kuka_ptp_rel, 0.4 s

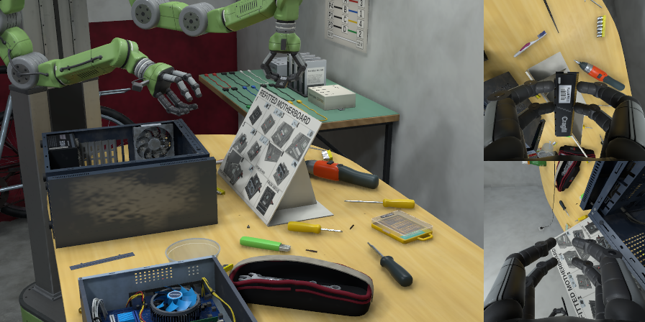R joints -25 -37 54 90 144 54 14, 567 -44 299, 90 13 -42, -43 4 -90, 23, tips 19 -19 147, 18 20 147, -18 20 147, -18 -19 147. L joints 15 23 50 39 118 151 -45, 590 325 288, -3 -3 -100, 85 53 -4, 29, tips 18 24 129, 18 -21 129, -18 -21 130, -18 22 130. Torso joints 794. Base. Camera 1822 -1274 759, -62 71 -34, 76 65 -2

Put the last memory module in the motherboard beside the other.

R: PTP_REL {A1 -1.46, A2 0.82, A3 -4.76, A4 -2.45, A5 -12.53, A6 -14.68, A7 14.77}
R: GRIP(22.3)
L: PTP_REL {A1 -12.17, A2 5.09, A3 -1.34, A4 -6.21, A5 -0.72, A6 0.57, A7 1.91}
L: GRIP(26.4)
SET_torso({t1 -1.7})
